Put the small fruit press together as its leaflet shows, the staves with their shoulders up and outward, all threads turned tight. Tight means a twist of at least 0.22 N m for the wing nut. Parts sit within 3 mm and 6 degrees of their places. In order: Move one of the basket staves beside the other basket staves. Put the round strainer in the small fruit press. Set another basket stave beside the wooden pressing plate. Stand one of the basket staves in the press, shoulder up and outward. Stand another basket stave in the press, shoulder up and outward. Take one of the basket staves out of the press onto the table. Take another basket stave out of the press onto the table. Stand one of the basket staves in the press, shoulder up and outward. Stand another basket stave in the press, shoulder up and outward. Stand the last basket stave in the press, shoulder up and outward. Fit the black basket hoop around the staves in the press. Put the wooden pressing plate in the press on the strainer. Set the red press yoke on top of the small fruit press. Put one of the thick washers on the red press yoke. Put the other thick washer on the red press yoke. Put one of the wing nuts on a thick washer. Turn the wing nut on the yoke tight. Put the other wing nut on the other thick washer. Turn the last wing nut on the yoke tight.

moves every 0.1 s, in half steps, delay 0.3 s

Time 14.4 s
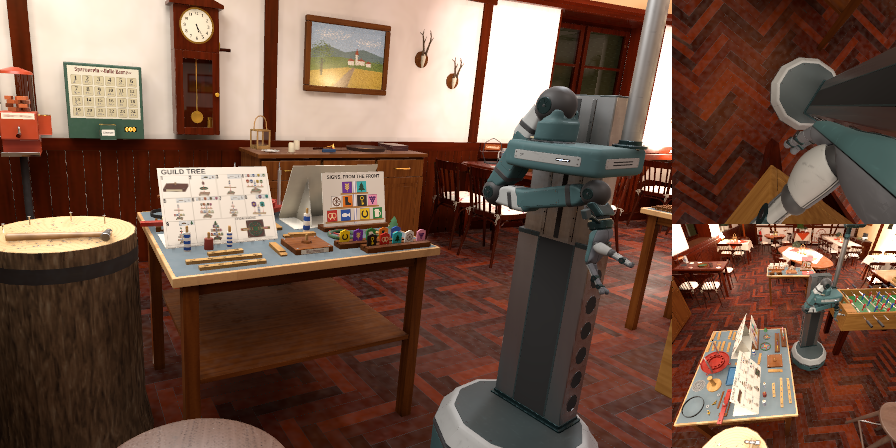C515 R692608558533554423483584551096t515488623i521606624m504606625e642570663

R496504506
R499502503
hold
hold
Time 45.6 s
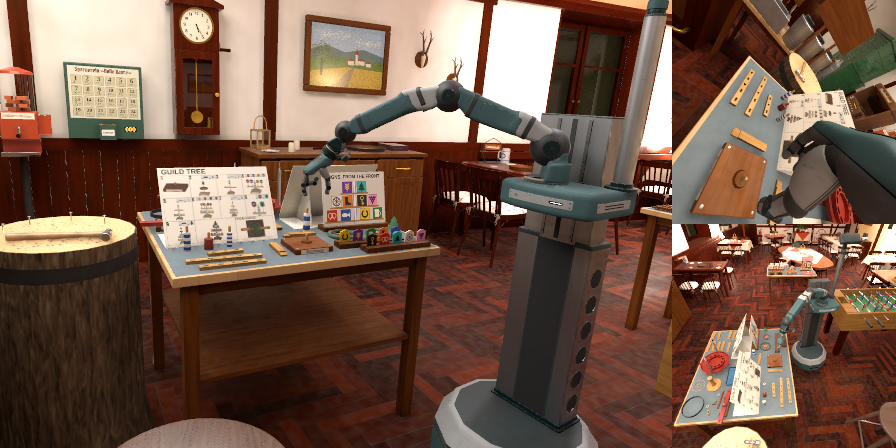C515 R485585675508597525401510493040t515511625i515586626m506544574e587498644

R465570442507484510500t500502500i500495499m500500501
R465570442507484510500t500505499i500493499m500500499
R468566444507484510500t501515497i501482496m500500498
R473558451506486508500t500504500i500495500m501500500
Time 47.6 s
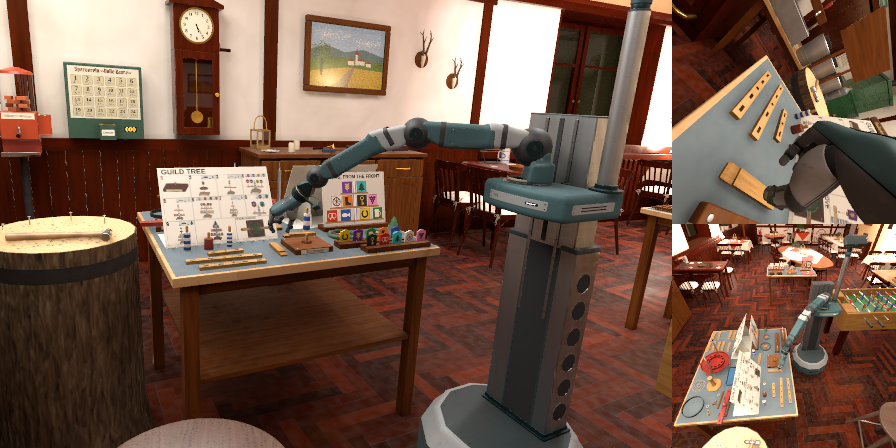C515 R456615666494593536402500481020t515522624i515571625m506544574e564524636

hold
hold
hold
hold
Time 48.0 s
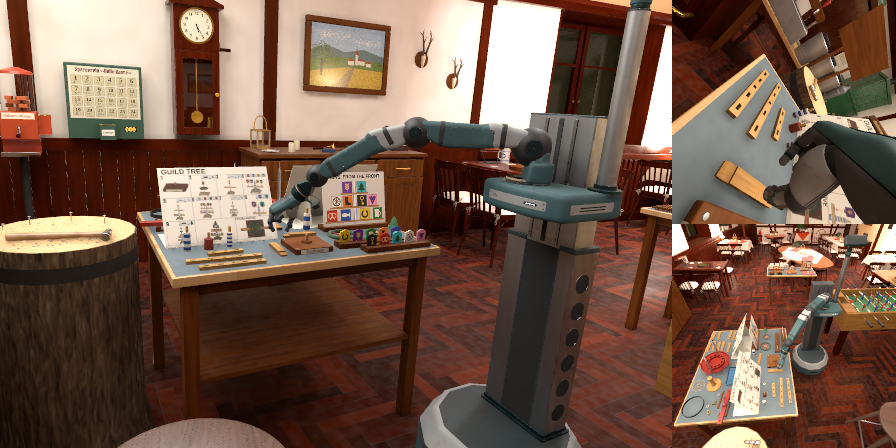C515 R456614666493593536402500481020t515522624i515571625m506544574e564524636

R500504500
R500522500
R499540498
R499542498
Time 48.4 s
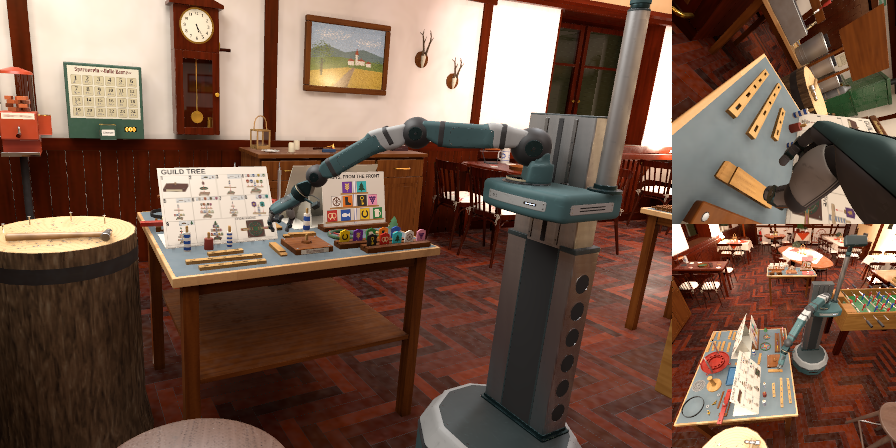C515 R456614666493593536402500481020t515522624i515571625m506544574e564524636

R497532499
R499520498
R499512498
R500506500
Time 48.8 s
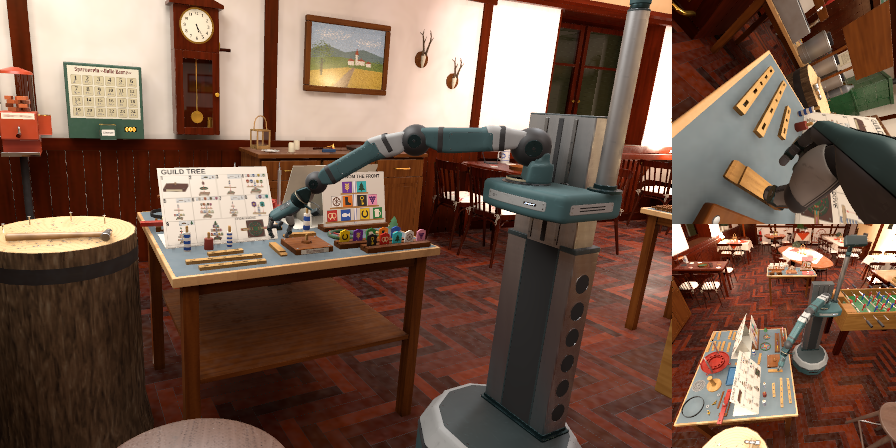C515 R456621666493593536402500481020t515522624i515572625m506544574e564532636

hold
hold
hold
R503520501
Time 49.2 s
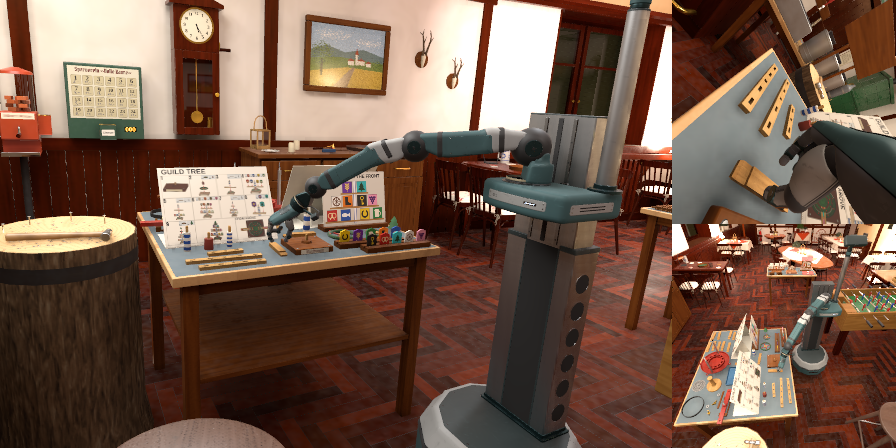C515 R456624665493593536402500481020t515522624i515572625m506544574e564534636

R505538502
R507544501
R505536502
R505524502
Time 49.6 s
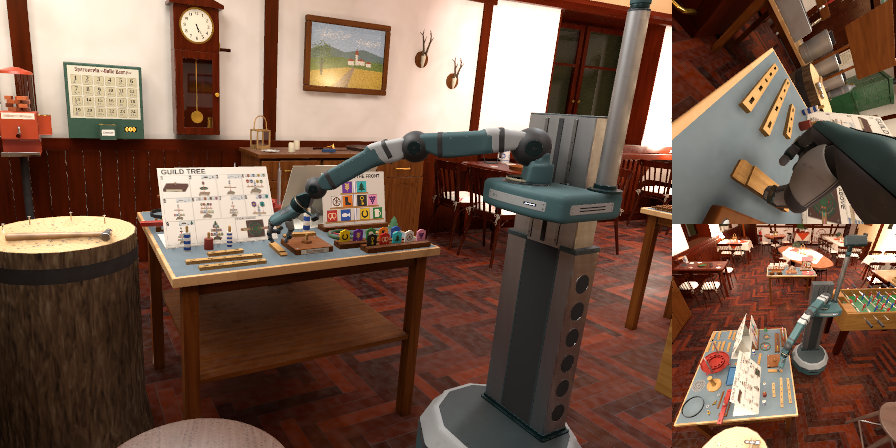C515 R457627666493593536402500481020t515522624i515572625m506544574e564538636

hold
hold
Rt500506500i500496500
hold
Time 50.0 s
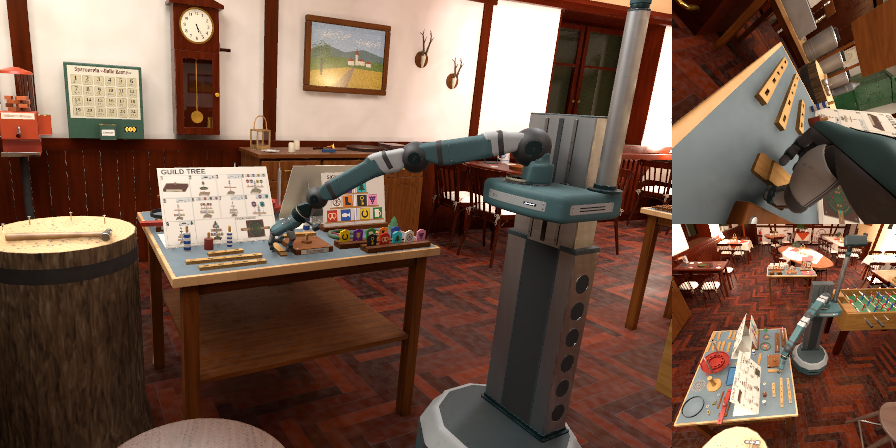C515 R458633666493593536402500481020t515522624i515572625m506544574e565543636

Rt500506500i500496500
Rt500505500i500496500
Rt500502500i500496500
Rt500504499i500496499
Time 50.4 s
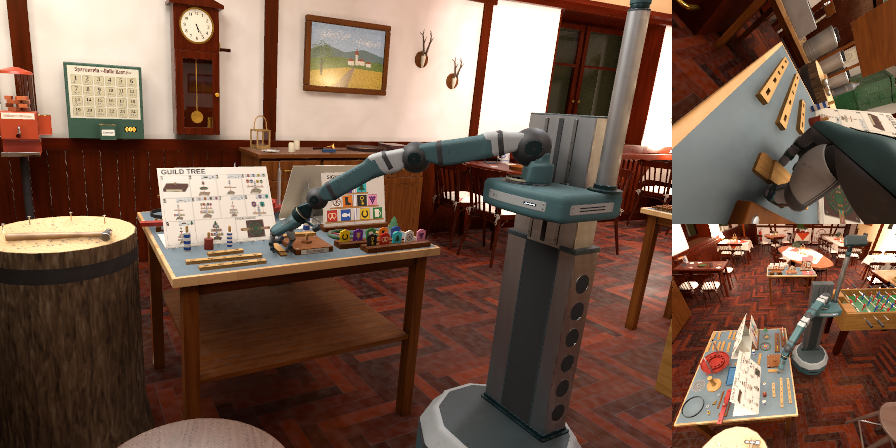C515 R458633666493593536402500481014t515527625i515569625m506544574e565542636

Rt501511497i501489497m500500497
Rt502519494i502483494
R500496500i503482494m500500497
R500474500t502519494i503481494m500500497
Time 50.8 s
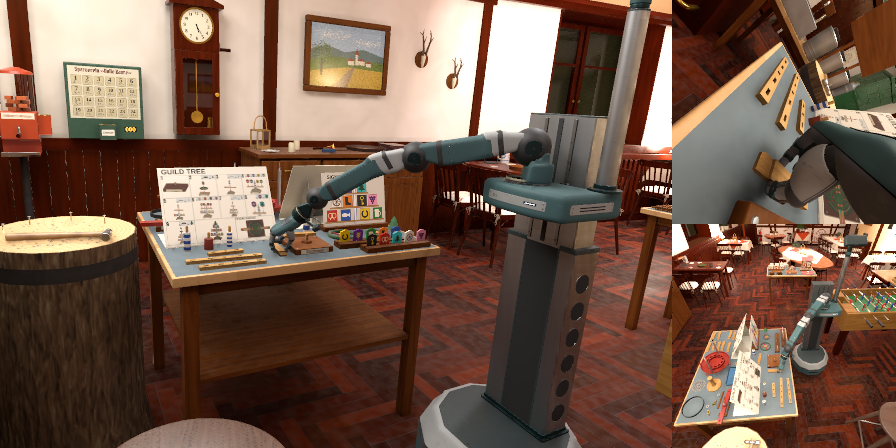C515 R458633666493593536402500481012t515528625i515567625m506544574e565542636

R502452504m500500497
R514442520500504500500m500500497
R529442537498508501500t501519494m500500497
R545448556497512499500
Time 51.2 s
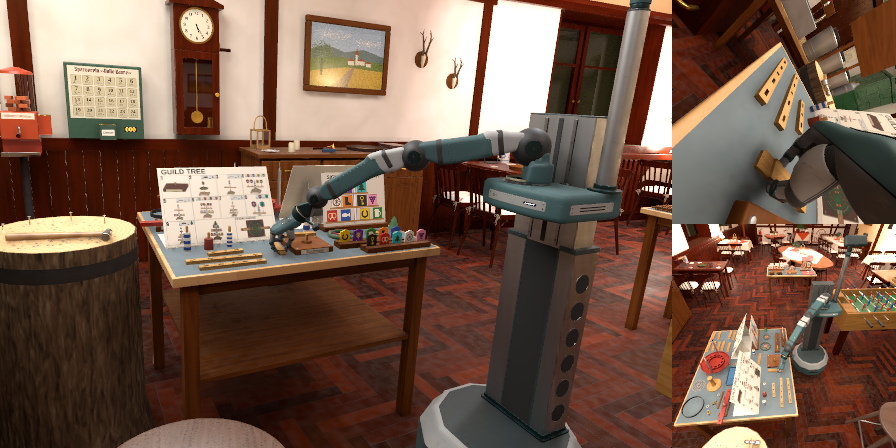C515 R458630666493593536402500481010t515530624i516566625m506544570e564536636

R559456569497514499500m500500497
R566458575497516499500
R566458575497518499500m500500497
R569456573497518499500
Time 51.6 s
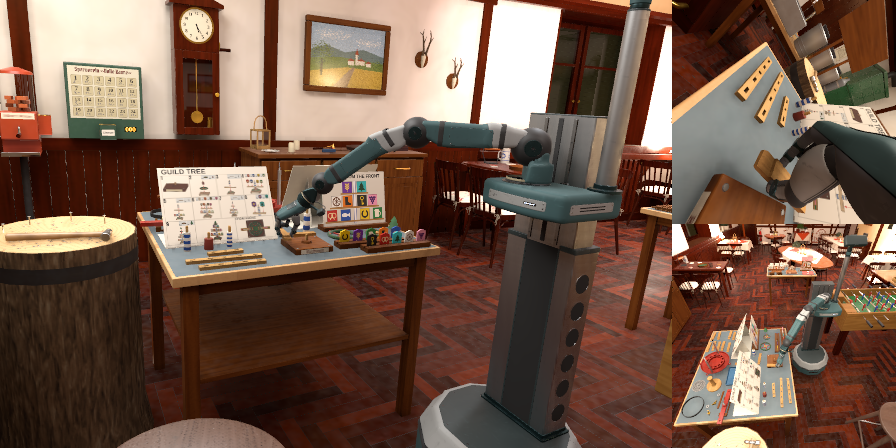C515 R465618675495593535401499488010t515530624i515566625m506544567e566517642

R570458570497518499500
R574456568497518499500m500501499
R576456567497518499500
R576456563497518499500
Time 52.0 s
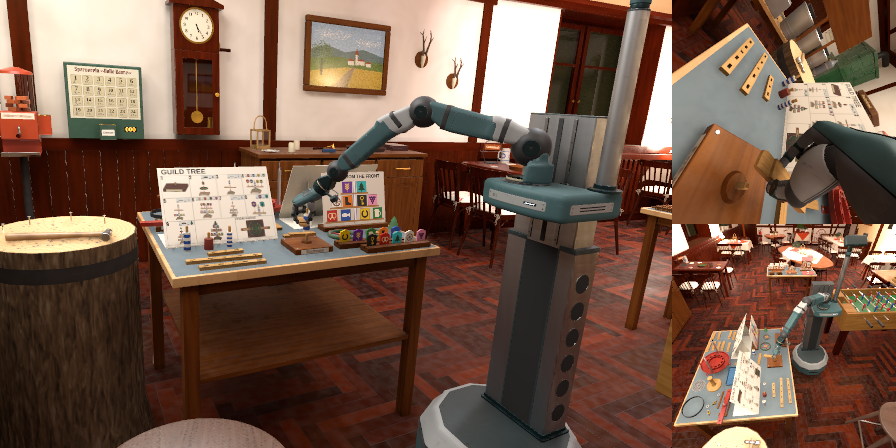C515 R479609690499594534400499500010t515530624i515566625m507544564e572502649

R579456561497518499500
R580456559497518499500
R582456558497518499500
R585454554497518499500
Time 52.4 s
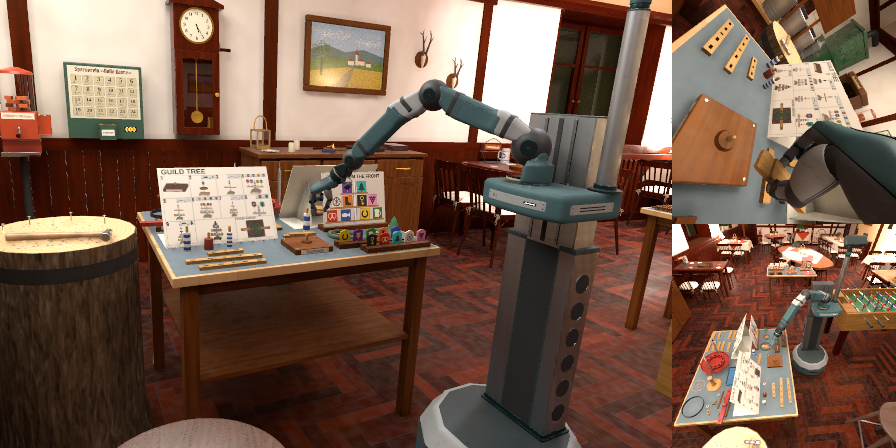C515 R495600704503595532401499514010t515530624i515566625m506545563e581490654

R586454551497518499500
R586454549497518499500
R587454546496520500500
R590452543496520500500
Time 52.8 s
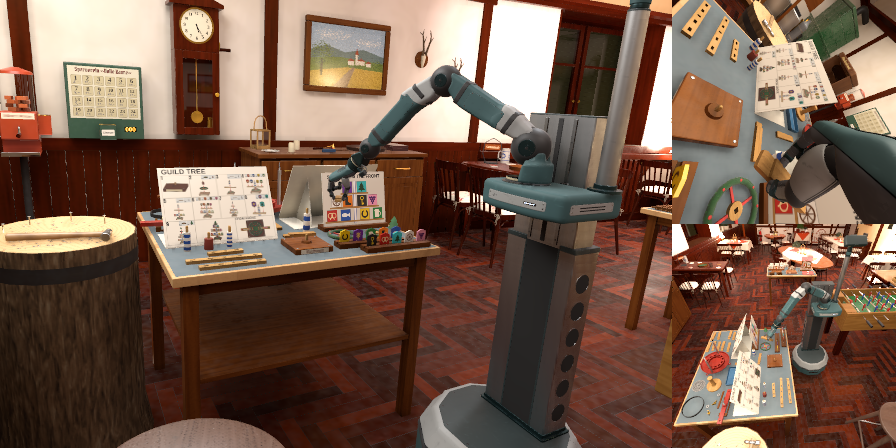C515 R512590715507595529404499527010t515530624i515566625m506545563e591479657

R592452537497518499500
R593452534498518501500
R594452532498520501500
R595452529496520500500
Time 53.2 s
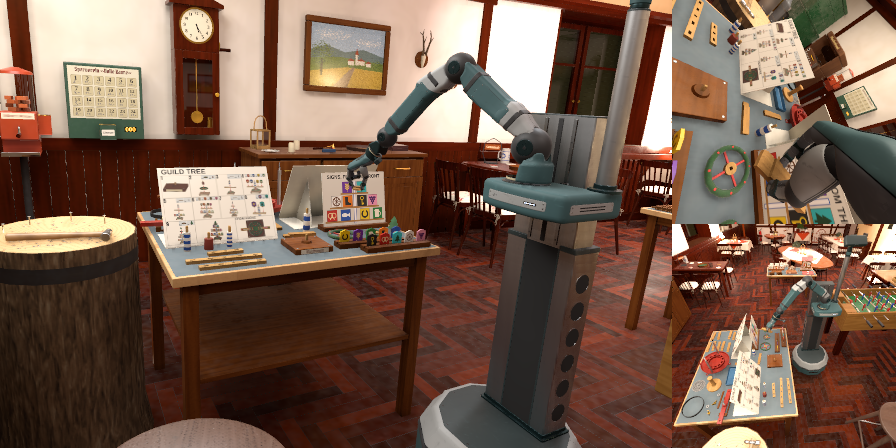C515 R531580725510596525409499540010t515530624i515566625m506545563e602469657

R594450527496520500500
R595450525498520501500
R596450519498520501500
R597450515496520500500
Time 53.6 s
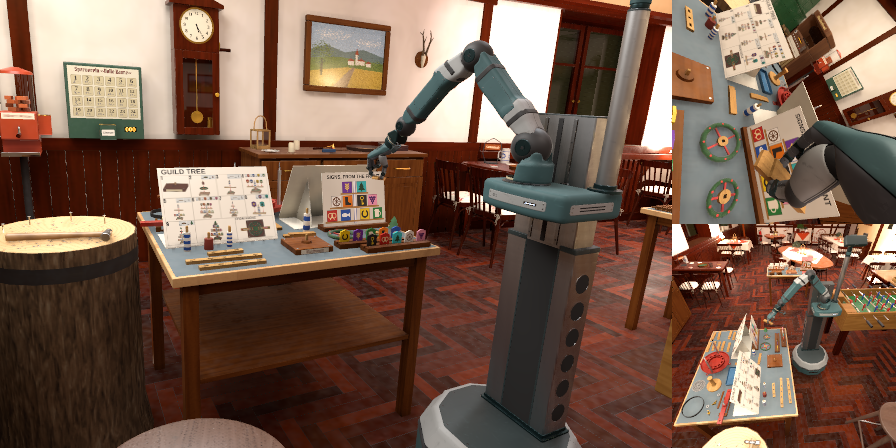C515 R550570731513597522415499553010t515530624i515566625m506545563e614460655

R597450510496520500500
R597448508498522501500
R597448506498522501500
R590450502498520501500
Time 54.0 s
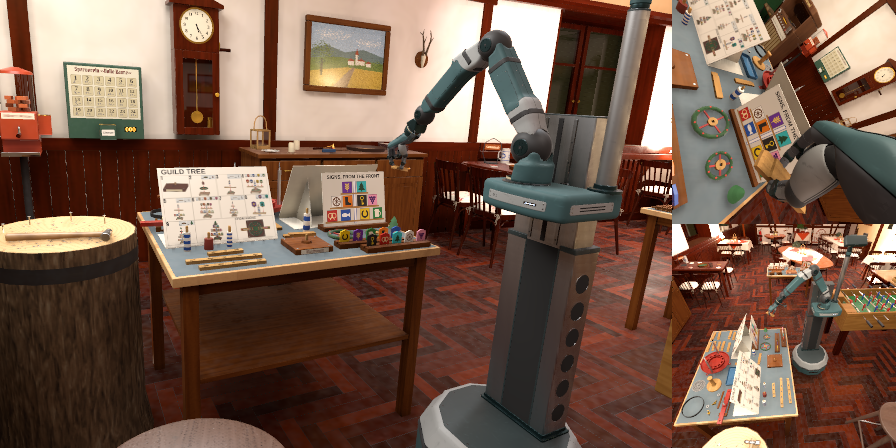C515 R570559734515597518424500565010t515530624i515566625m506545563e625453649

R578456500498518501500
R549474500
R521490503499504498500
hold
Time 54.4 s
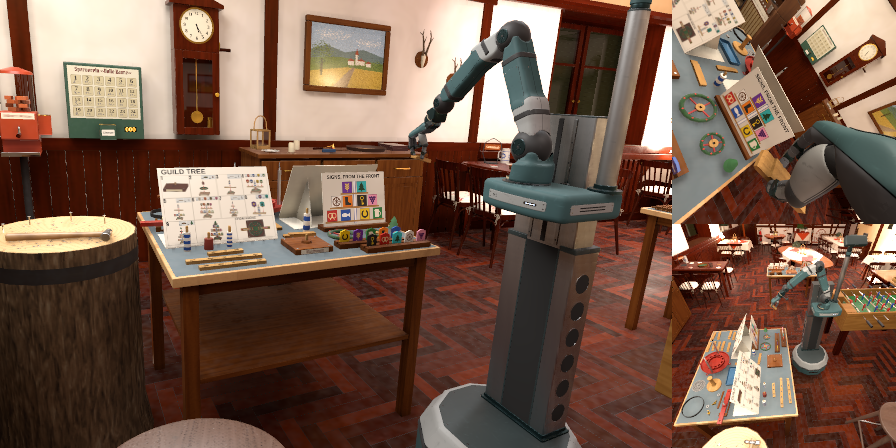C515 R589548735515598514435499576010t515530624i515566625m506545563e635448640

hold
hold
hold
B499500502
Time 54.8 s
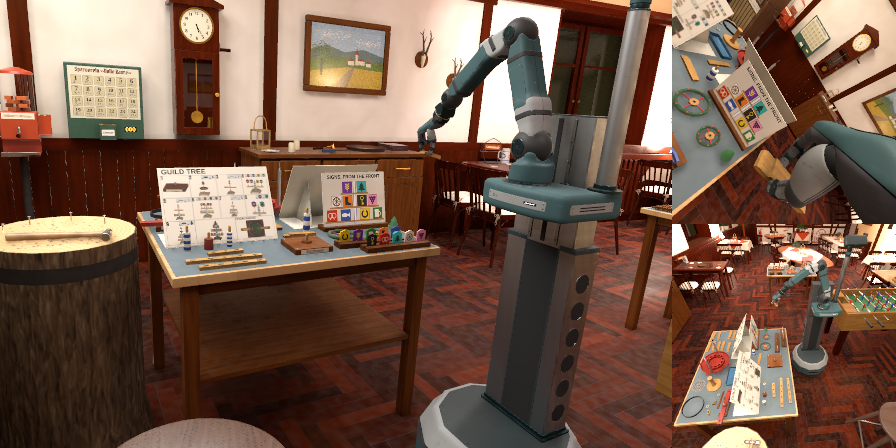C515 R593546735516598513438500578010t515530624i515566625m506545563e636447639

B497500506
B493500512
B488500519
B484500527
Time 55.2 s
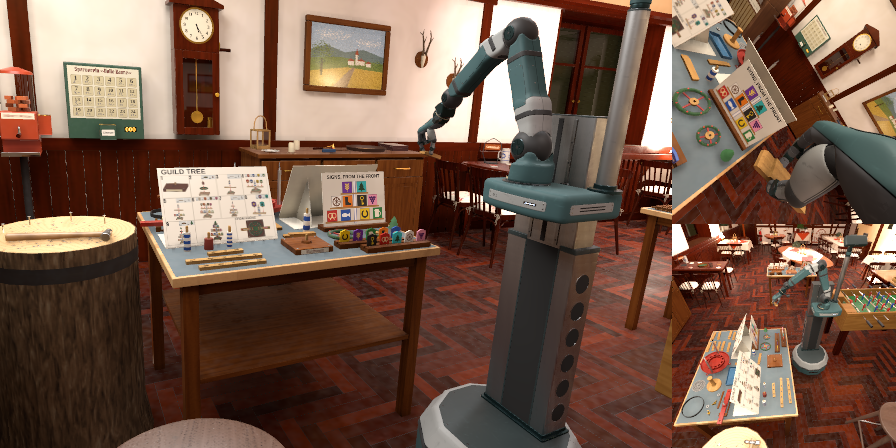C515 R593546735516598513437500578010t515530624i515566625m506545563e636447639

R500500500 B480499534
B477499540
R499500498500500500500 B473499544
B470499549
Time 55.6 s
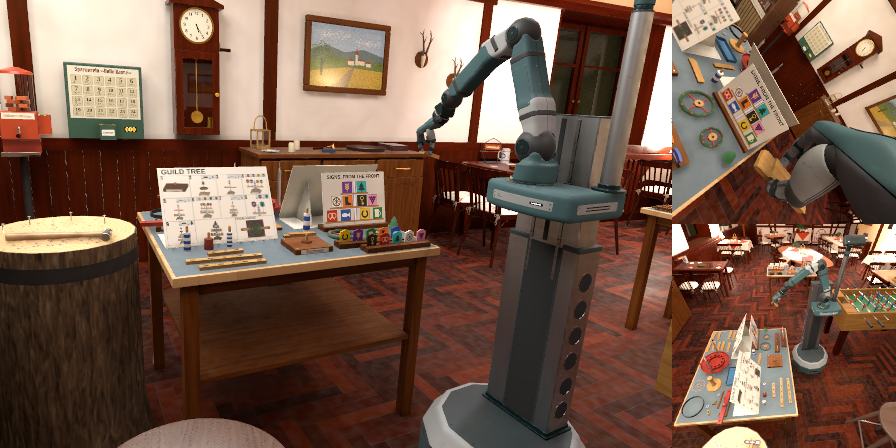C515 R592546733515598514433500574010t515530624i515566625m506545563e640447641

B466498556
B463498562
B460497564
B458497569
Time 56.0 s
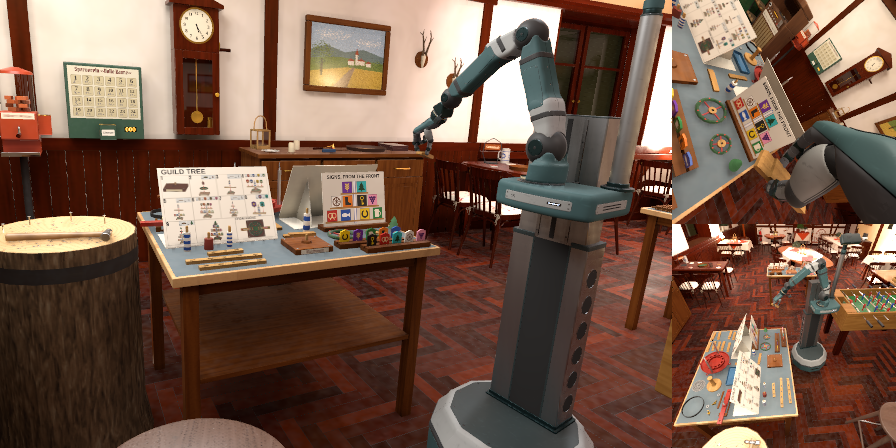C515 R587546729513598516423500564010t515530624i515566625m506545563e649447644

B456497572
B454497574
R497500499 B451496578
B450496582
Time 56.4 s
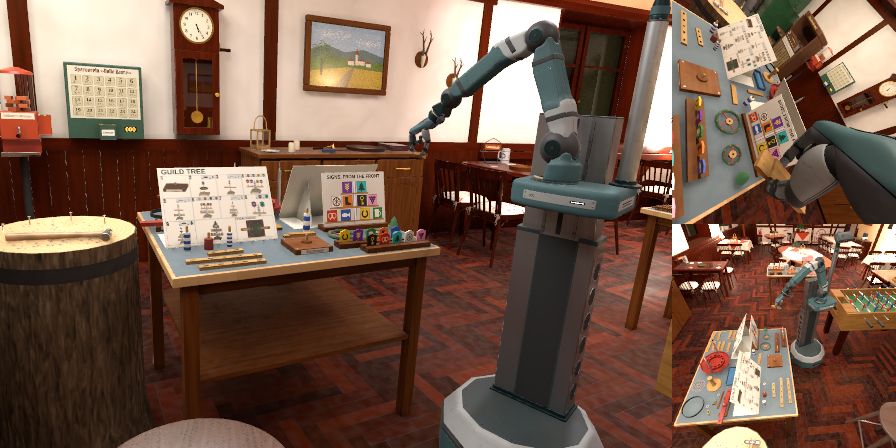C515 R582546721509598518412500548010t515530624i515566625m506545563e660447651

B449496582
Rt500519494 B448496582
B447495585
R501500502 B447495585
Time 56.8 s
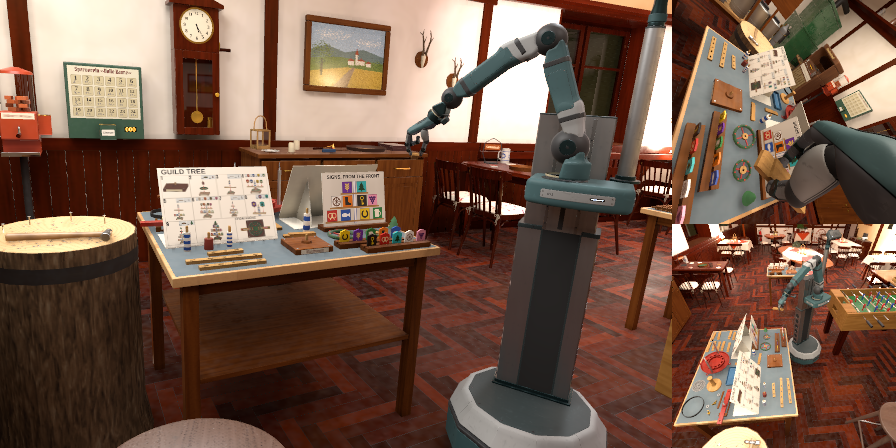C515 R578546712505598520403500525010t515530624i515566625m506545563e670447662

B447495584
B447495583
B448495582
B449496580
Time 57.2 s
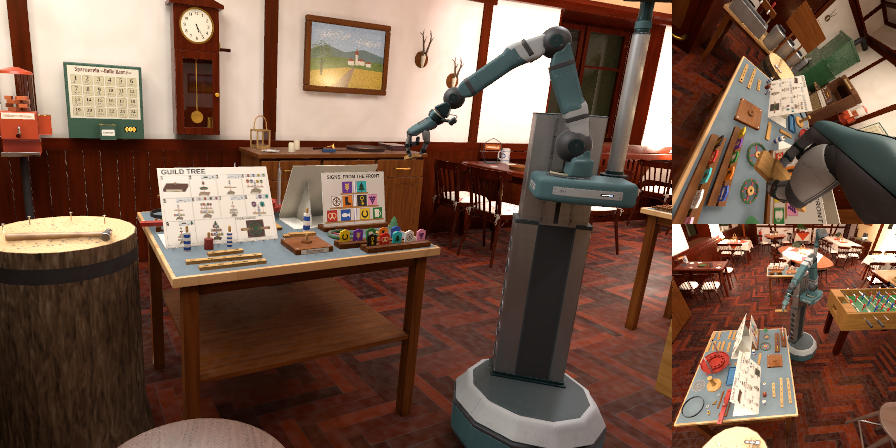C515 R576546701500598520400500500010t514530624i515566625m506545563e678447676

B451496578
B452496577
B454496573
B456496569
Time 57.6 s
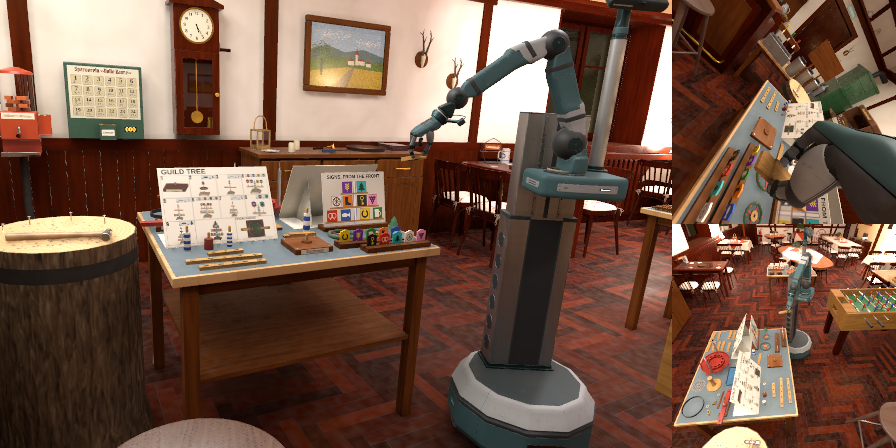C515 R578546690495598520403500475010t514530624i515566625m506545563e682447692

B459497565
B462497560
B465497557
R500500500 B467497552
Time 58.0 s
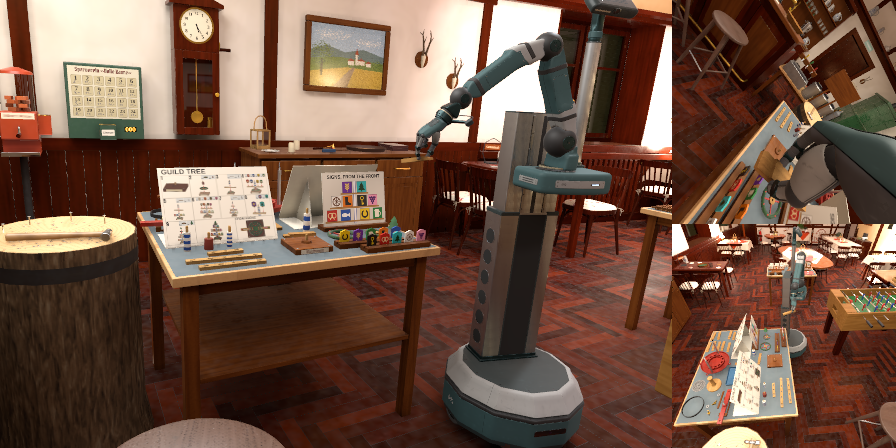C515 R581546681490598518411500454010t514530624i515566625m506545563e683447706

B470498545
B474498538
B478498533
B482498527
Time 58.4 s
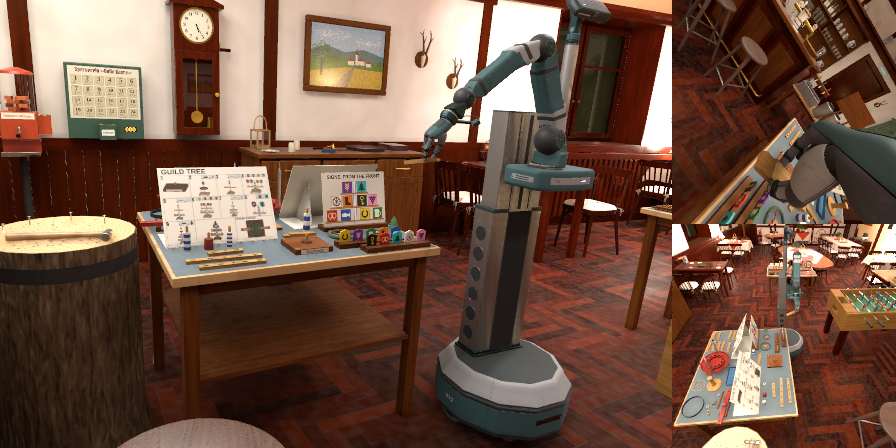C515 R585546675487598516421500439010t514530624i515566625m506545563e681447716

R500500500 B485499521
B489499515
R498500501 B493499510
hold
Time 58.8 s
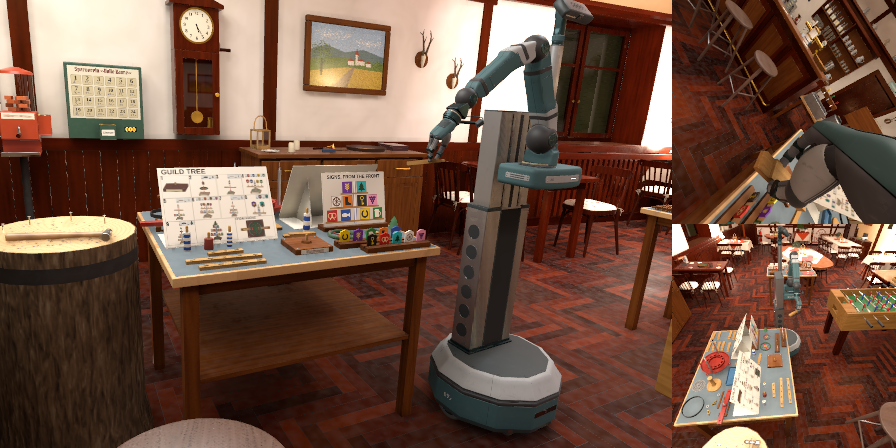C515 R587546671486598515427500431010t514530624i515566625m506545563e679447722

B497499502
B493499502
B486499501
B480499498
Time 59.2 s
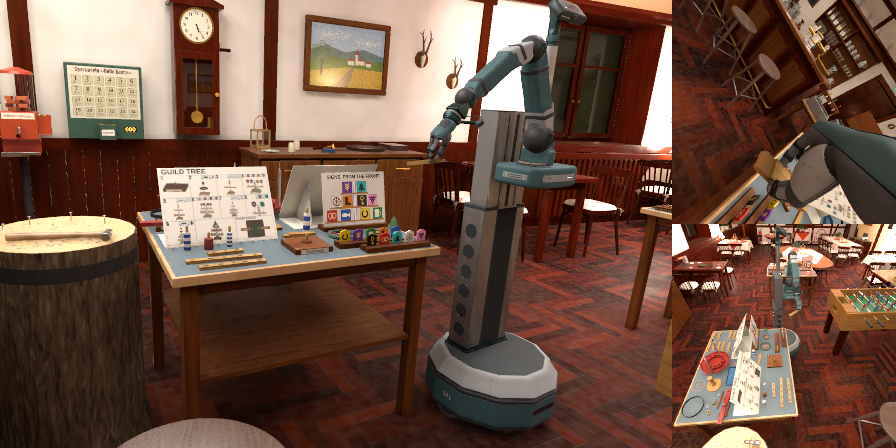C515 R587546672486598515429500430010t514530624i515566625m506545563e678447724

B474499494
Rt503519494 B468500491
B462500489
B457500489
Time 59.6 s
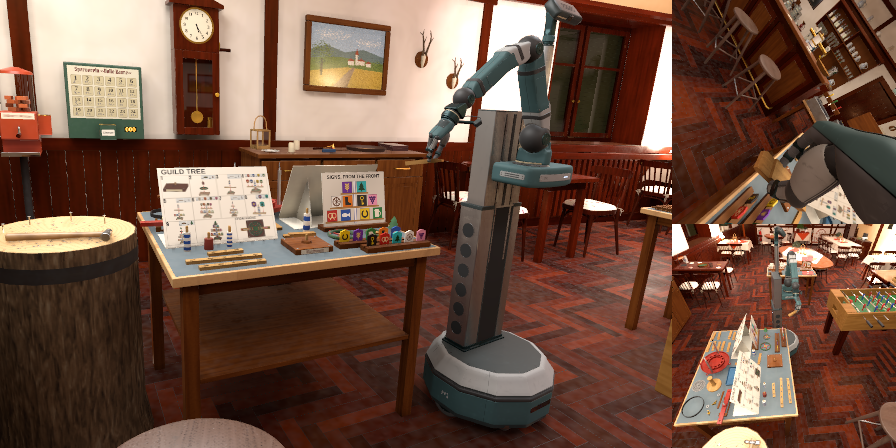C515 R585546675485598514430500429010t514530624i515566625m506545563e674447730

B452501489
B447501489
B443501491
B439502491
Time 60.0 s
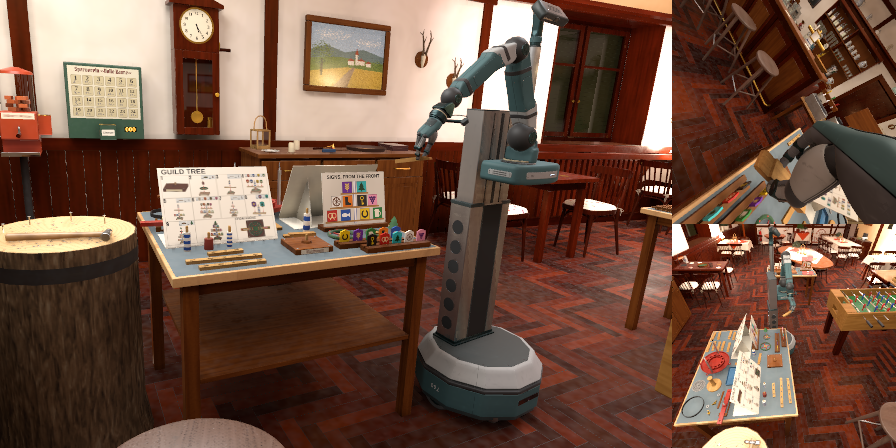C515 R575546690485598514430500429010t515530624i515566625m506545563e664447745

B436502491
B433502494
B430502496
B428502496
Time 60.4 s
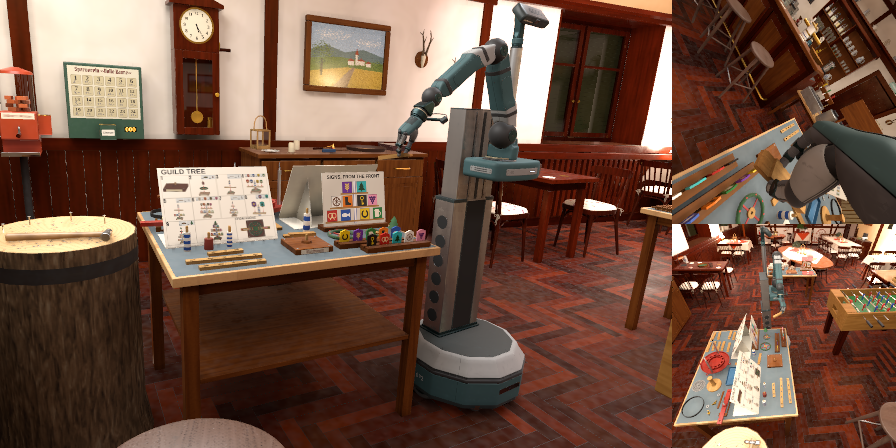C515 R560546712485598515429500430010t515530624i515566625m506545563e649447767

B427502498
Rt501519494 B427502499
B425502500
B426501501
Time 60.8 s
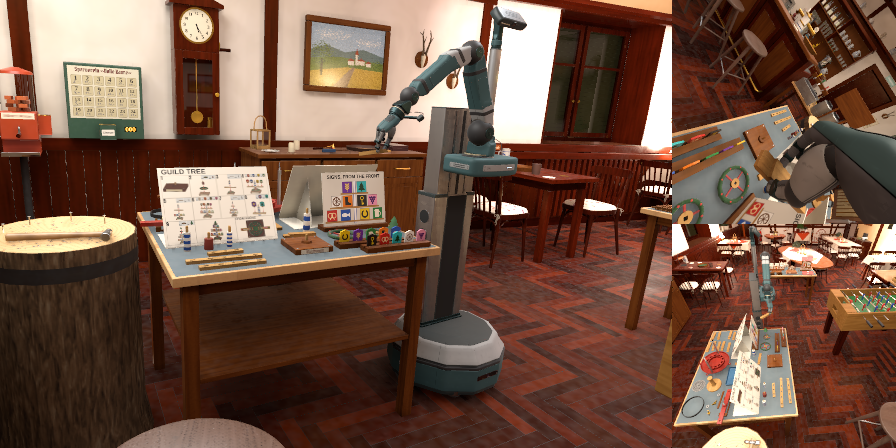C515 R543546739486598515428500431010t515530624i515566625m506545563e632447793

B426501502
B428501500
B430501500
B432501501
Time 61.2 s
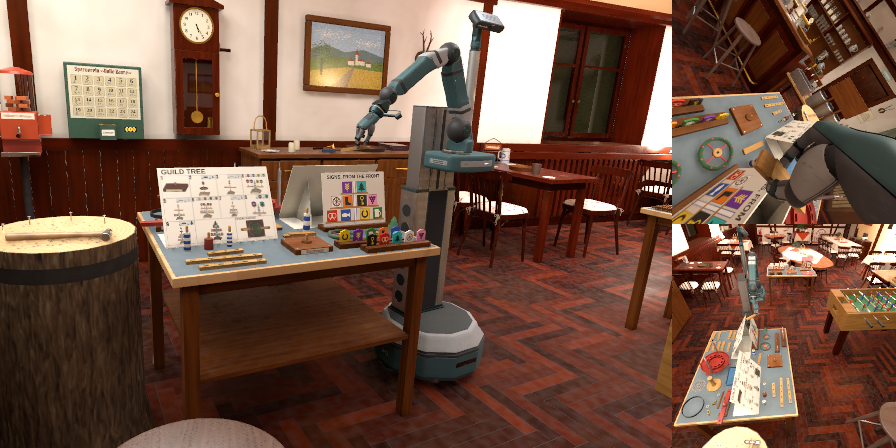C515 R525546767486598515427500431010t515530624i515566625m506545563e615447820

B434501501
B438501500
B442501500
B446501501
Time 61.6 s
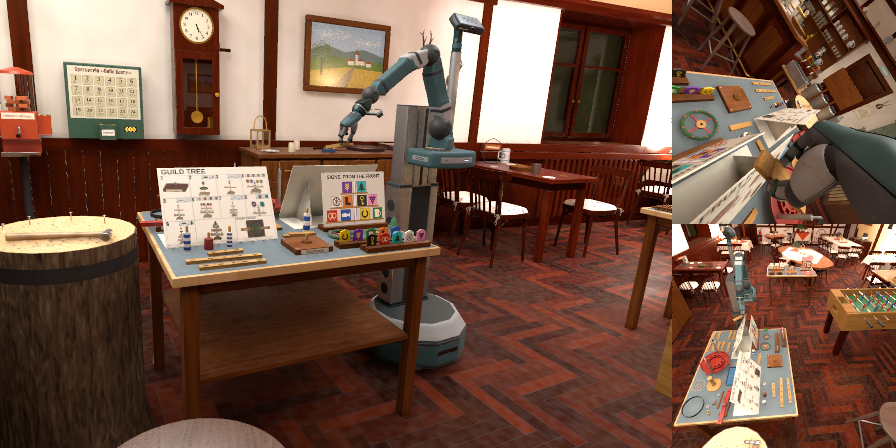C515 R509546793486598515427500432010t515530624i515566625m506545563e599447846

B450500501
B455500501
B460500500
B466500500
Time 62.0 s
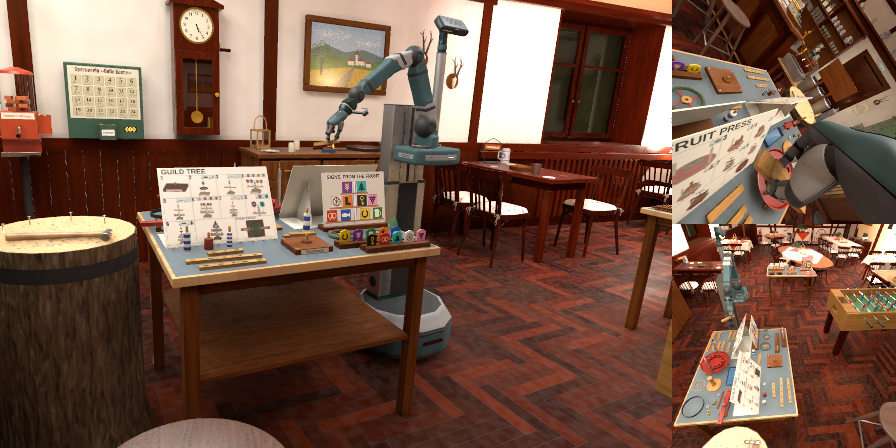C515 R496546815486598515427500432010t515530624i515566625m506545563e587447866

B472500501
B478500501
B484500501
B490500500
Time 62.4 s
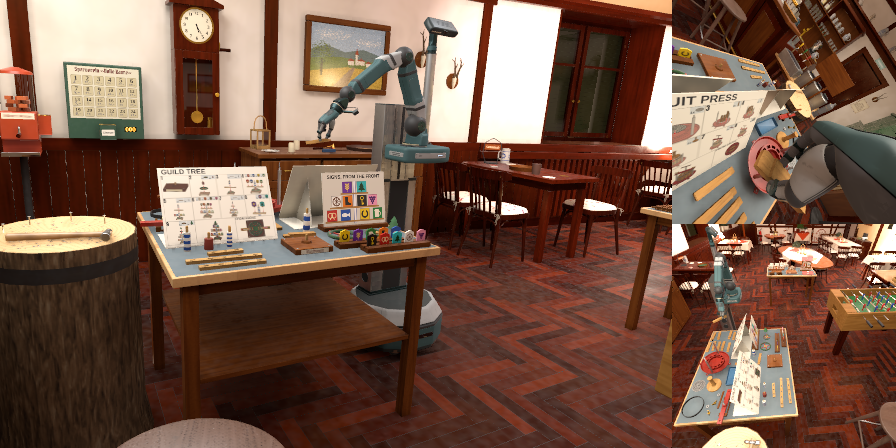C515 R487546829486598515427500432010t515530624i515566625m506545563e579447879

hold
Rt500518494 B499500498
B499500498
B498500498
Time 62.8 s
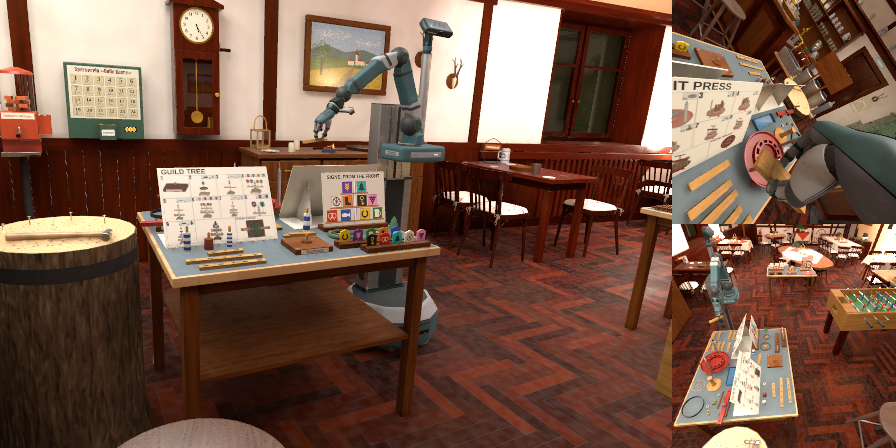C515 R484546834486598515427500432010t515530624i515566625m506545563e576447883

B497500498
B496500499
B495500499
B494500500
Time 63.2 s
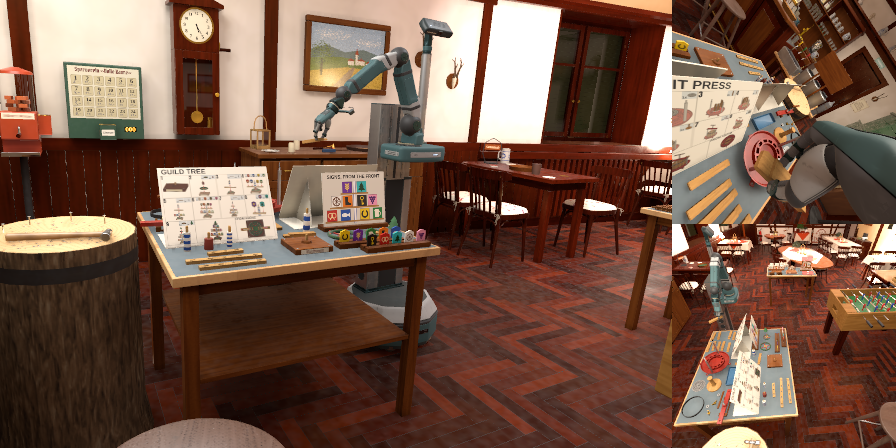C515 R484546834486598515427500432010t515530624i515566625m506545563e576447884

B493500500
B493500500
B492500500
B491500500
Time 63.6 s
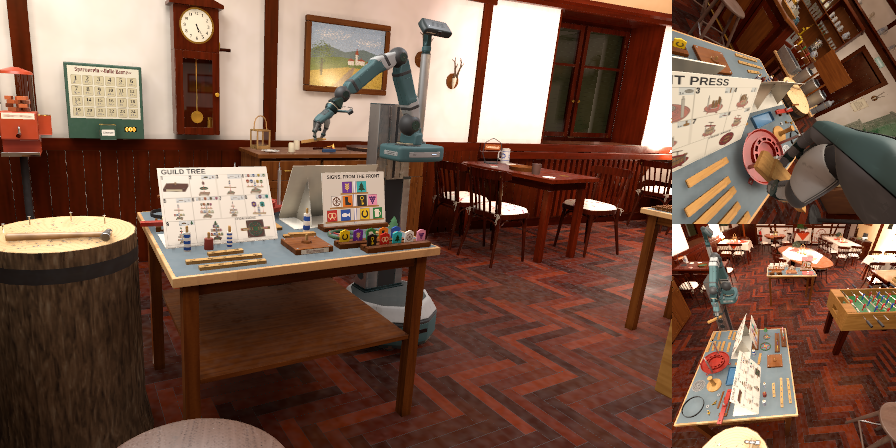C515 R482546837486598515427500432010t514530624i515566625m506545563e575447886

B490500500
B490500501
B490500501
B490500500
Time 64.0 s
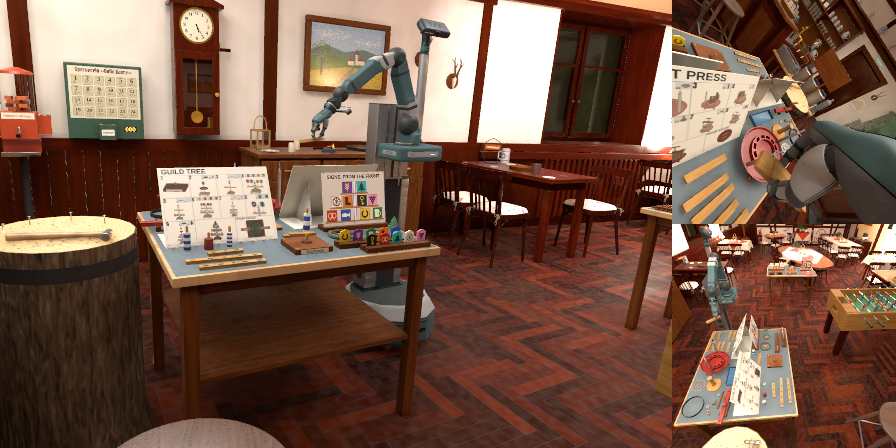C515 R480546840486598515426500432010t514530624i515566625m506545563e573447889

B490500500
B489500500
B489500500
B489500499
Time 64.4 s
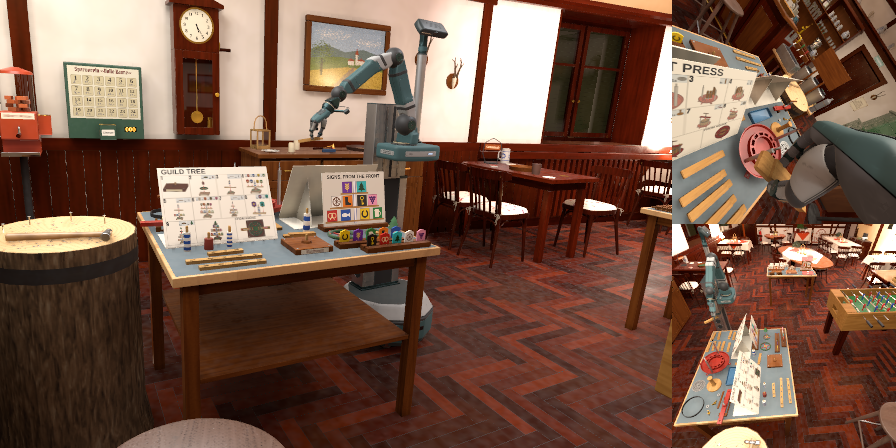C515 R478546843486598515426500432010t514530624i515566625m506545563e570447893

B489500499
B489500500
B490500500
B490500500
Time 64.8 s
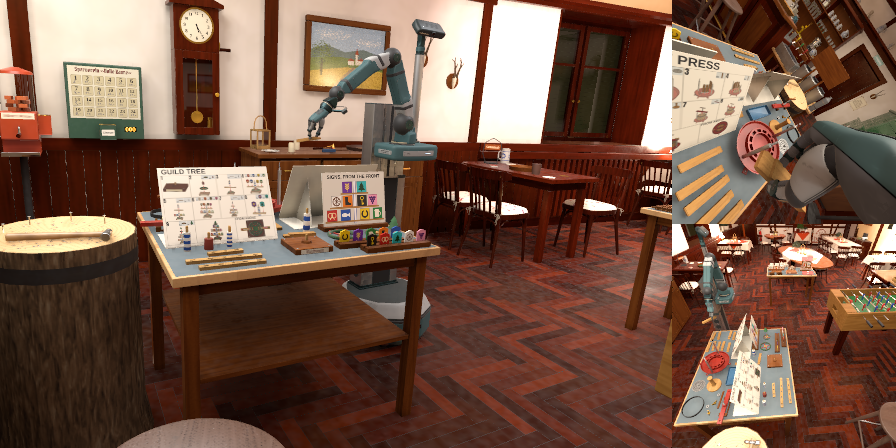C515 R476546848486598515426500432010t514530624i515566625m506545563e568447897

B491500500
B491500500
B491500499
B492500499
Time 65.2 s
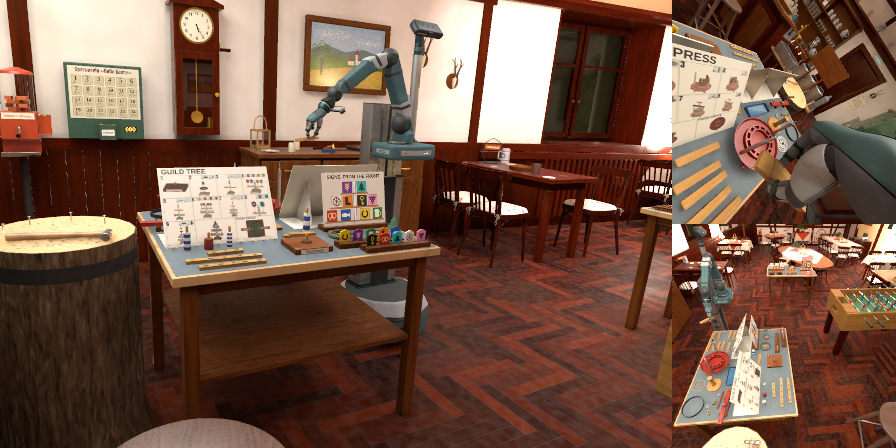C515 R473546851486598515426500432010t514530624i515566625m506545563e566447901

B493500500
B494500500
B494500500
B495500500
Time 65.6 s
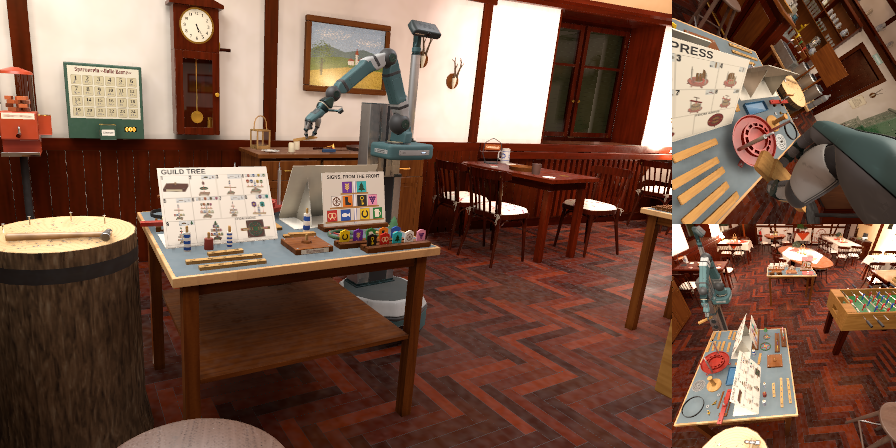C515 R471546855486598515426500432010t514530624i515566625m506545563e564447904

B496500500
B497500499
hold
hold
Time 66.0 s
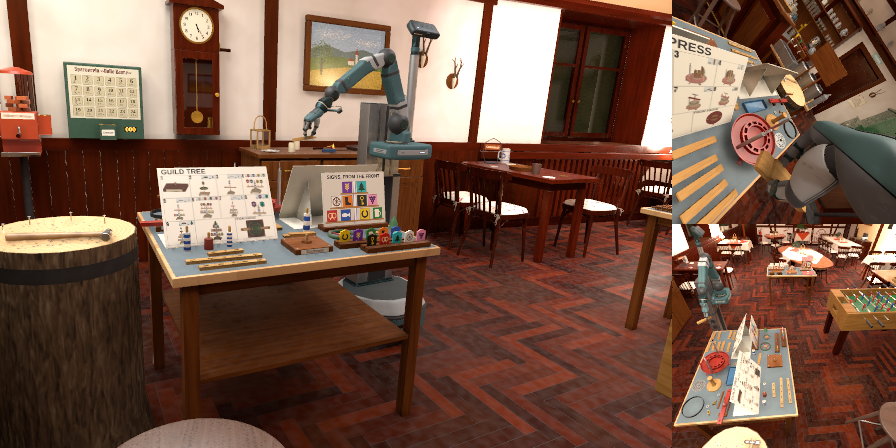C515 R470546857486598515426500432010t514530624i515566625m506545563e563447905

hold
hold
hold
hold
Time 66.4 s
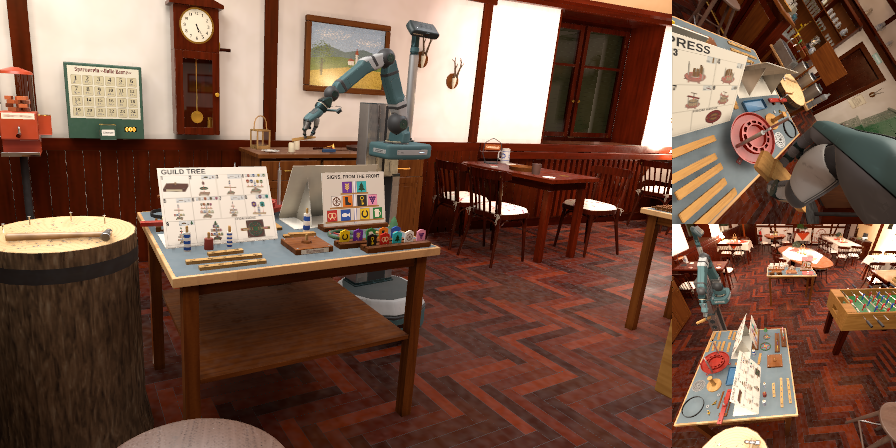C515 R470546857486598515426500432010t514530624i515566625m506545563e562447906

hold
hold
hold
hold
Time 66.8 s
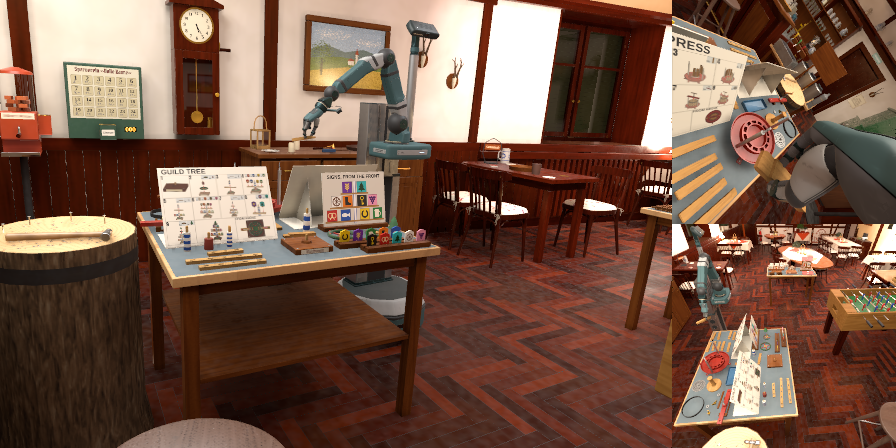C515 R470546857486598515426500432010t514530624i515566625m506545563e562447906

hold
hold
hold
Rt502518494
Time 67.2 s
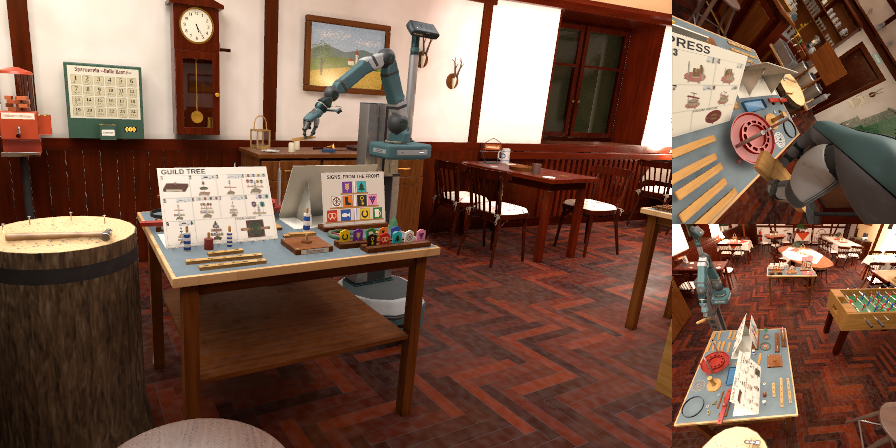C515 R470546857486598515426500432010t514530624i515566625m506545563e562447906

hold
hold
hold
hold
